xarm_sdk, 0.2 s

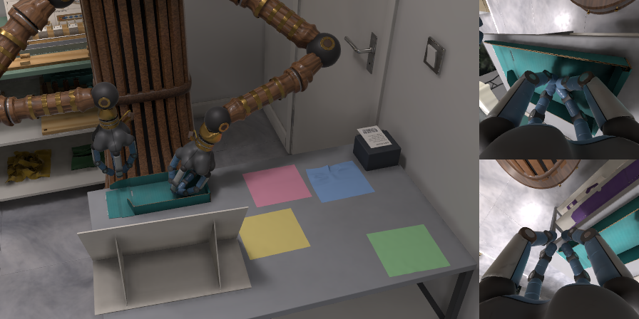R 366 -159 51, 1 0 -100, 100 6 1, 20, tips 0 -20 179, 20 0 179, 0 20 178, -20 0 179. L 476 19 13, -1 -48 -88, -69 64 -35, 0, tips 0 4 171, 14 -2 177, 4 -14 177, -9 -7 173. Base. Camera 1927 -187 1296, -75 21 -62, 28 96 -1
right.set_servo_cartesian([365.7, -159.3, 50.8, 179.7, 0.1, 93.3])
right.set_gripper_position(85)
right.move_thumb(0.0, -19.6, 178.8)
right.move_index(20.0, -0.2, 179.3)
right.move_middle(0.0, 19.6, 178.4)
right.move_ring(-20.2, -0.1, 179.0)
left.set_servo_cartesian([476.4, 19.1, 13.4, -158.4, -19.7, -140.3])
left.set_gripper_position(0)
left.move_thumb(0.0, 4.0, 170.7)
left.move_index(13.6, -1.6, 176.8)
left.move_middle(3.5, -13.5, 177.4)
left.move_ring(-8.5, -6.9, 172.6)
base.move(0.0, 0.0, 0.0)

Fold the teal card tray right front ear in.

right.set_servo_cartesian([362.7, -161.7, 34.9, 180.2, -0.2, 98.4])
right.move_index(20.7, -0.1, 179.3)
right.move_middle(0.0, 19.5, 178.4)
left.set_servo_cartesian([477.2, 19.4, -3.4, -159.4, -19.4, -139.9])
left.move_thumb(0.0, 7.2, 173.7)
left.move_index(1.1, 0.2, 170.2)
left.move_middle(-0.5, -0.9, 169.7)
left.move_ring(-3.1, 0.0, 171.0)
base.move(-0.1, 0.1, 0.0)
